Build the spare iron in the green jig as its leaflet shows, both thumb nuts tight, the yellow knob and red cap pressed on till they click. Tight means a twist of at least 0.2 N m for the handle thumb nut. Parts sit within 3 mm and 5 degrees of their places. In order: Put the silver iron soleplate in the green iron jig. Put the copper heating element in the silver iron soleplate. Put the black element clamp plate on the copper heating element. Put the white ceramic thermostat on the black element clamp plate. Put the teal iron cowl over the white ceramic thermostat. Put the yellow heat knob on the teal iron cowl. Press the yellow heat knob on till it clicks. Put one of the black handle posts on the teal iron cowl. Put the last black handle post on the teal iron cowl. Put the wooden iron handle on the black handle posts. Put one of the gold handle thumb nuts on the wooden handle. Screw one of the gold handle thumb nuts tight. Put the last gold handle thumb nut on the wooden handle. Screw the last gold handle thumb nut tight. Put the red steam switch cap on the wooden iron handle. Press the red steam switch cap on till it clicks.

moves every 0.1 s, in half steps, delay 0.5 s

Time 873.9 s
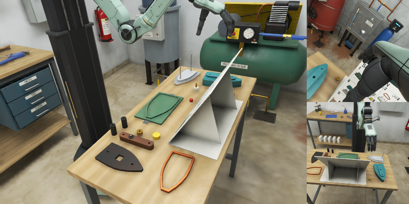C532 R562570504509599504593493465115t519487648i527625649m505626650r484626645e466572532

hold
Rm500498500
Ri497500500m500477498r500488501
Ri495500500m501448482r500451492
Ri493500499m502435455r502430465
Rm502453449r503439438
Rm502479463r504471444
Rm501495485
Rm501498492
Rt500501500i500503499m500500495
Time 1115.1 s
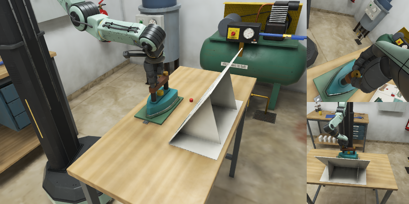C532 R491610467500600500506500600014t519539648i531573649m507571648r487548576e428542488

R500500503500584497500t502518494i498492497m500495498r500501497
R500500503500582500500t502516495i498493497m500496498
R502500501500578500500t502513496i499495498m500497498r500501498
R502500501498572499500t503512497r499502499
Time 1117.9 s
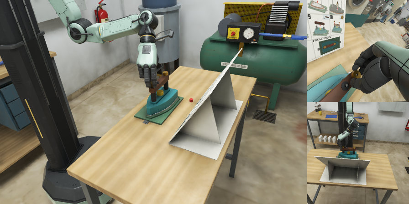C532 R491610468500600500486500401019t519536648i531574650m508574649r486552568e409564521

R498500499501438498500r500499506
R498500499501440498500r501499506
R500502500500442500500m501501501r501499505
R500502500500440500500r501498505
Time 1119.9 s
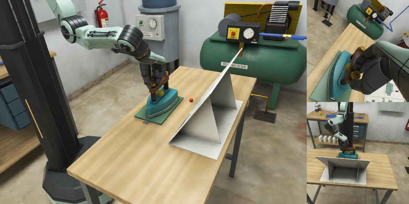C532 R491610468502600499557500582028t519533648i531579650m509580650r487549579e412556496

Rt501512496i499496498m499495497r500500498
R499498502500500503500t502522492i498491496m499490495r500500496
Rt503526491i499489496m500489495
Rr500500497
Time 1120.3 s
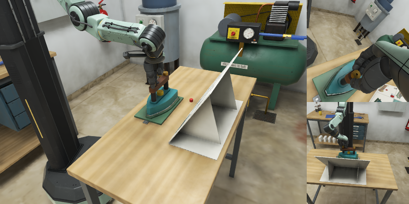C532 R491610468501600501496500600021t520535649i531575650m509574650r487549579e428541488

R498498503499508502500r500500497
R498498503499530502500t502525491i498490497r500500497
R499500502500554500500r500501497
R499500502500572500500r500501497
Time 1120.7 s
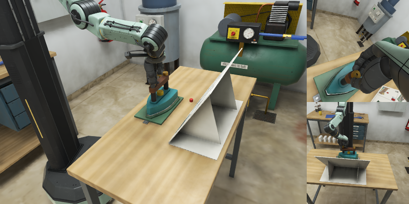C532 R491610467501600500494500600016t520538648i530573648m508573649r487549577e429540487

R498500503500582500500
R500500503501586498500m499490496r500501497
R500500503500586497500
R500500503498586499500
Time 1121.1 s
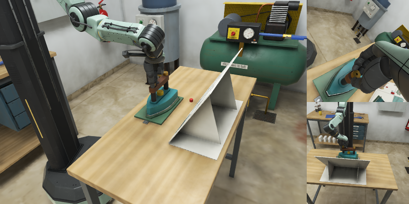C532 R491610467500600500504500600015t519538648i531572648m508572649r487549573e427542488

R500500503500582500500t505525491r500501498
R500500503500580500500
R502500501498576499500
R503500502498572499500
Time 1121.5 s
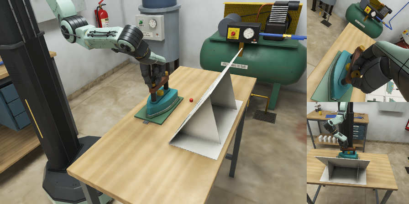C532 R491610467500600500566500575015t518538648i531572649m508572649r487550569e412555495

R503500502498568499500
R503498502498564499500
R502498501498562499500
R502498501498562499500
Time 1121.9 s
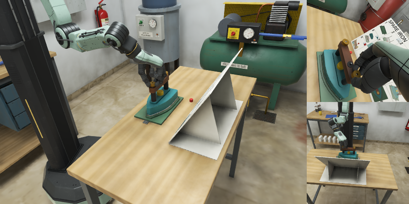C532 R491610467499600500597501523015t518539648i531572649m508572649r487551567e399565508

R502498501498562499500
R502500501500562500500
R503500500500560500500
R503498500499560502500t506524492i498490497
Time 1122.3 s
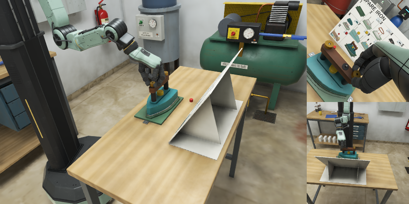C532 R491610468500600500598500479014t518538648i531572649m508572649r487551567e391569517

R503498500499564502500
R503500500500568500500
R503500500500570500500
R503498500499574502500
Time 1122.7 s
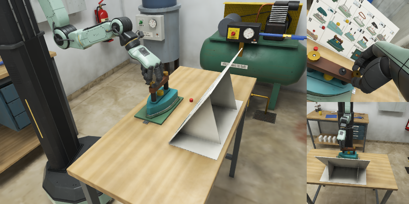C532 R491610468500600501578500437014t518539648i531573649m508572649r487551567e389570522

R503500500499576502500t504517494i498492497m500493497
R503500500499580502500t501506498i499497499m500498499
R503498500500572503500t500499500i500501500m500501500
R501498498500526503500
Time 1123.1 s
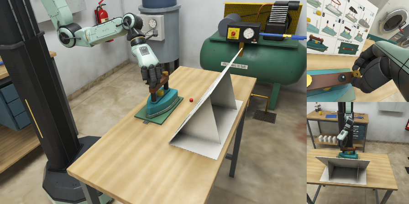C532 R491610468501600501534500406014t519539648i531573649m508572649r487551567e395569523

R501498498500474500500i500501500m500501500
R500498500500442500500t501500500i500501500
R500500500500426500500t500498500i500503500m500503500
R500500500500424500500t500497500i500503500m500503500
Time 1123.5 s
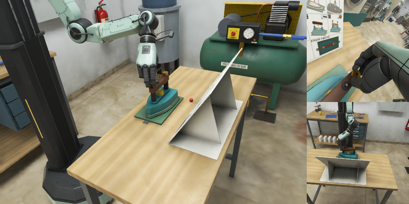C532 R491610468501600500477500403016t519538648i531574649m508573649r487551567e409564521

R500500500498428499500t499497500m500503500
R498502499500430497500t500498500r500499502
R498502499501434498500m500502500r500498506
R498500499501438498500i500501500
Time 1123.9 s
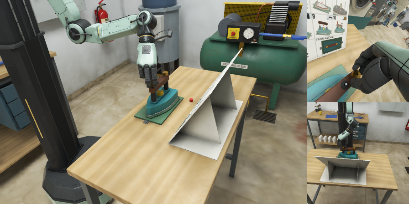C532 R491610468500600500492500400019t519536648i531575649m508575649r487551567e407564521

R500500500501440498500r500499507
R500500500501440498500i500501501r500499507
R500502500500440500500i500501501
R498502499500440500500
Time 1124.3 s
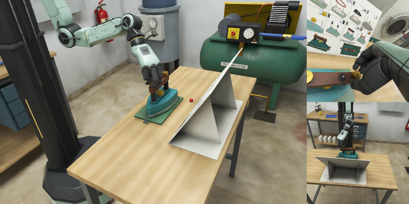C532 R491610468500600500552500415026t519533648i531578649m508578649r487551568e394569522

R498500499501440498500r500500501
R500500500503440500500r500500501
R500500500502438501500
R500502500502434501500
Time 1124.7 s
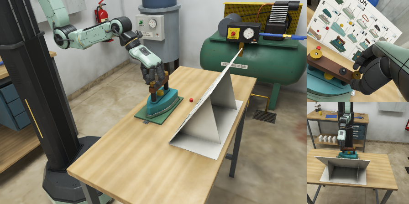C532 R491610468500600500585500447027t519533648i531579650m508579649r487549577e390570521

R500502500502430501500
R500500500502426501500
R498498499502422501500
R498500499502418501500
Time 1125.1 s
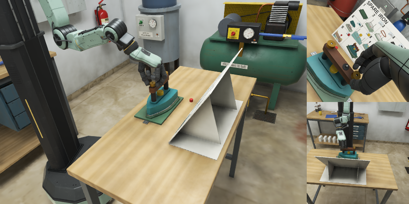C532 R491610468500600499600500491027t519533648i531579650m508579649r487548579e391569516

R500500500502416501500
R500498500503414502500
R500498500502414504500i500498500
R500498500500416503500t500503501i500495500m501497501
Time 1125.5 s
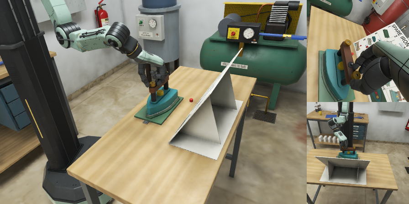C532 R491610468500600499593500538027t519533648i531579650m508579649r487548580e400564507

R499498502500418503500i500494500m501496501
R499498502500440503500t500504500m500496500
R499496502500472503500i500499500m500499500
Rt501511497i499494498m499495498r500500498
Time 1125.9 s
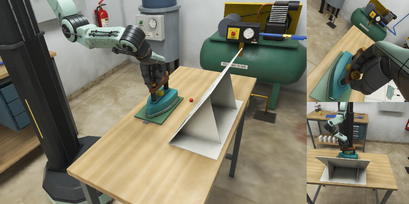C532 R491610467501600500544500590027t519533648i531579650m508579649r487548580e414554494

Rt502521493i498490496m499491496r500500496
Rt502524492i498488496m499490496
Rm500491496r500500496
R500498503500506500500t503526491i498487496m500490496r500500497
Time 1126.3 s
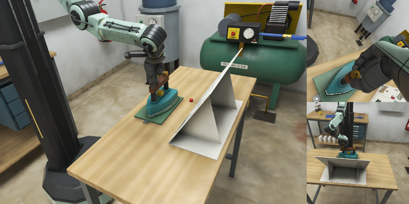C532 R491610468501600500497500600021t520535649i531574650m508576650r487548580e429541488

R500500503500528500500r500500497
R499500502500552500500t503527491m500490496r500501497
R499500502498570499500t503526491r500501497
R500500503498582499500t504523492i498489496m500492496r500501497
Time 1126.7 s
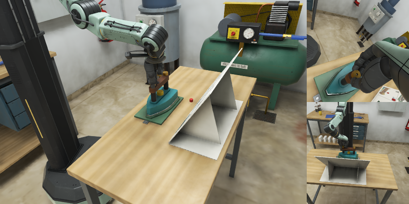C532 R491610467500600500494500600016t520538648i530573650m507573649r487548576e430539487

R500500503500586500500t504520494i498490497m500493497r500501497
R500500503501586498500t504517495i498492497m500494498
R500500503501586498500t504515495m500495498r500501498
R500500503500584500500t504514496i499494498m500496499r500502499
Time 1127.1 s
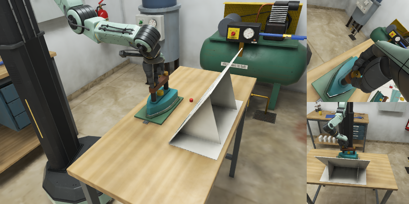C532 R491610467500600500522500598015t518539648i531572650m508572649r487549572e424545489

R500500503498580499500
R500500503498574499500t505516496i499493498m499495498
R502500501498570499500
R502500501498568499500
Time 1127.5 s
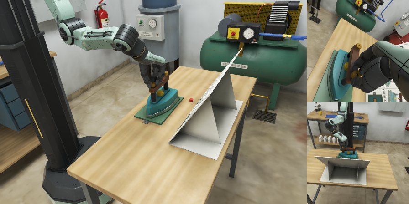C532 R491610467500600500576500565015t518538648i531572650m508573649r487550569e408558498

R502500501498566499500
R502500501498564499500
R502500501498562499500t504514496m500496499
R502500501498560499500t504513496i498493498
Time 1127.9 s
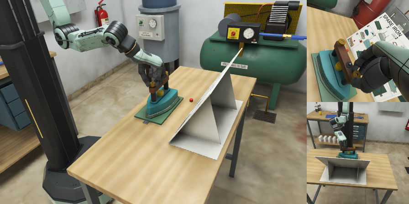C532 R491610468499600500599501512015t518538648i531572650m508573649r487552568e396566510

R502500501500560500500
R502500501499560502500
R503500500499560502500t504512497
R503500500500564500500
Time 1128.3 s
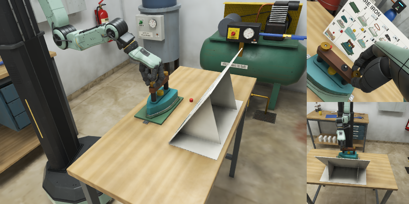C532 R491610468500600500595500468015t519538648i531572650m507573649r487552568e390569518

R502500501499566502500
R502500501499570502500
R503500500499574502500
R503500500499576502500t503510498i499495498m500497499
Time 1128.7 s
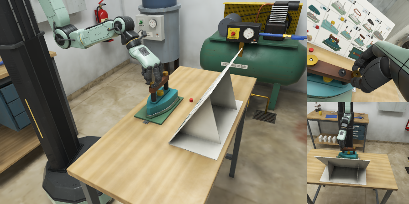C532 R491610468500600501571500430015t519538648i531573650m507573649r487552568e390570522

R500500500499578502500t501504499i500498499m500499499
R500500500500574503500t500500499i500501500m500501500
R501500498500532503500t500499500
R501500498499478502500t500499500i500501500m500501500
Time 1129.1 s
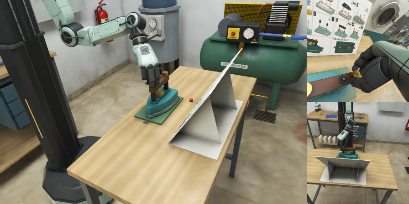C532 R491610468501600500521500402015t519538648i531572650m507573649r487552568e398568522

R499498502500442500500t500499500i500501500m500501500
R497498500500428500500t500498500i500503500m500502500
R498500499500424500500t500496500i500506500m500505500r500499503
R500500500500426500500i500506500m501504500r500498506
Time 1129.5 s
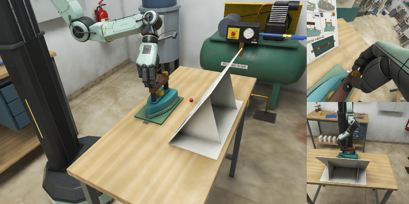C532 R491610468500600500469500405018t519537648i531573650m507574649r487552568e412562520

R500500500501430498500t501498500i500503500r500499506
R500500500500434497500t501500500r500499506
R498500499500436497500r500499506
R498500499501438498500r500498505
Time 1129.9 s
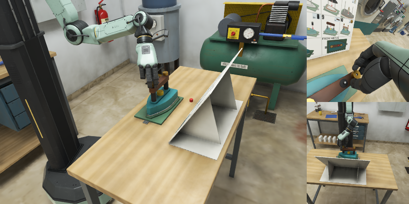C532 R491610468500600500512500401022t519535648i531576650m507576649r487552568e404566522

R501500498501440498500
R501502498501440498500
R498502499500440500500
R498500499500442500500
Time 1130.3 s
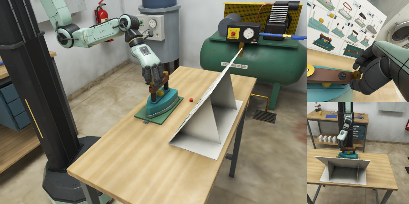C532 R491610468499600500556500417028t519532649i531580650m508579650r487550574e393569522

R500498500501440498500
R500498500503436500500
R500502500502434501500
R501500498502430501500
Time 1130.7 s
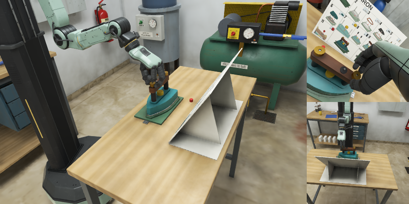C532 R491610468500600500590500457028t520532649i531580650m508579650r487548579e389570520

R501500498502428501500
R498500499502424501500
R500500500502418501500
R500500500502414501500
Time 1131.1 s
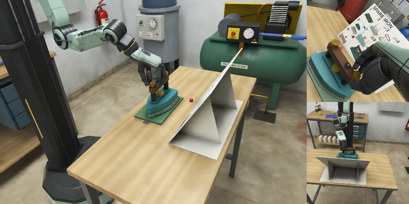C532 R491610468500600499600500503028t520532649i531580650m508579650r487548579e393568515

R500500500502414501500
R500498500500416503500i500499500
R500498500500416503500t500504500i500496500m500496500
R500498500500416503500t500505500i500495500
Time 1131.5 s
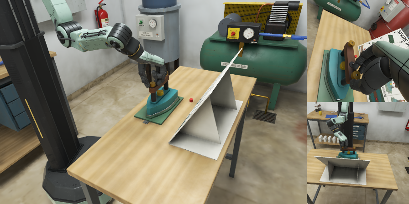C532 R491610468500600499582500557028t520532649i531579650m508579650r487548579e402563504

R499496502500436503500i500495500m500496500
R499496502500472503500t499500500i500499500m500501500
R499498502t500507498i499497499m500498499r500500499
R499498502499500502500t501518494i498493497m500493497r500500497
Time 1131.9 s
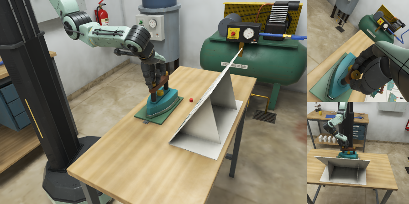C532 R491611468501600499531500595028t520532649i531579650m508579649r487548579e417551492

Rt503527490i498488495m499488495r500500496
R499500502500514500500t503526491
R500500503500538500500i499488496r500500497
R500500503500560500500r500500497
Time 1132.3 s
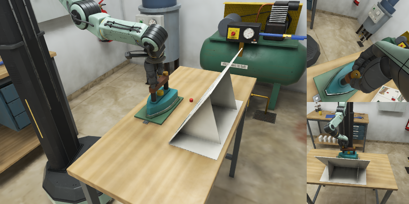C532 R491610468501600500495500600021t520535649i531575650m508575649r487548579e429540487

R499500502500576500500t503525491r500500497
R499500502500584500500r500501497
R500500503500586500500r500501497
R499500504501588498500
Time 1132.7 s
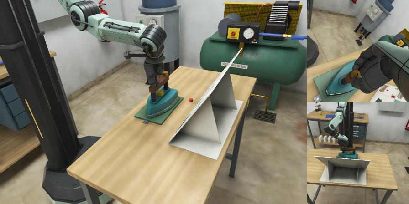C532 R491610467500600500503500600016t519538648i531573649m508572648r487548575e428541488

R499500504501586498500t504525491r500501497
R500500503500582500500
R500500503498578499500
R502500504498574499500r500502499
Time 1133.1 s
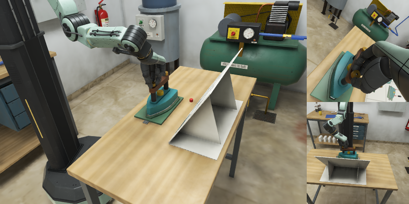C532 R491610467499600500556501583015t519538648i531573649m507572648r487549572e415553494

R502498504498572499500
R500498503498568499500
R503500502498564499500
R503500502498562499500
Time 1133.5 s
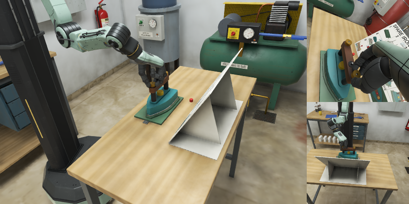C532 R491610467499600500594501533015t518538648i531573649m507572648r487550568e401564505

R503498502498562499500
R503498502500560500500
R503498502500560500500
R502498501498562499500
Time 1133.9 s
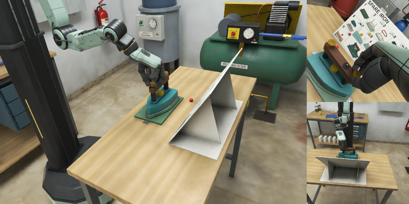C532 R491610467499600500598501481015t518538648i531573649m507572648r487552568e392568516

R503498500498562499500t506525492i497488496
R503498500500564500500
R504498501500568500500
R504500501499572502500
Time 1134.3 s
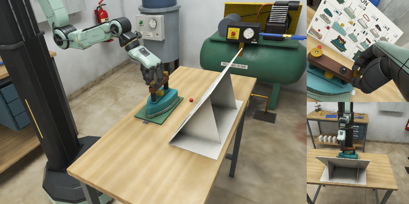C532 R491610468500600500583501444015t518538648i531573649m507573648r487552568e389570521

R503500500499574502500
R503498500499578502500t503515495i499492497m500495498
R503498500500580500500t500503500i500499500m500499500
R503498500500560500500t500499500i500501500m500501500
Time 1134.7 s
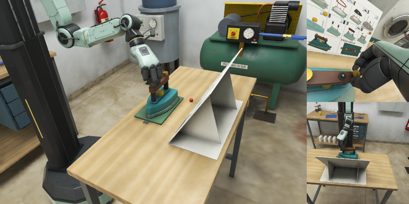C532 R491610468500600501542500409016t519538648i530574649m507572648r487552568e393569522

R501498498499510502500
R501500498499464502500t501500500i500501500m500501500
R500500500500436500500t501500500i500501500m500501500
R497500500500424500500t501498500i500503500m500503500
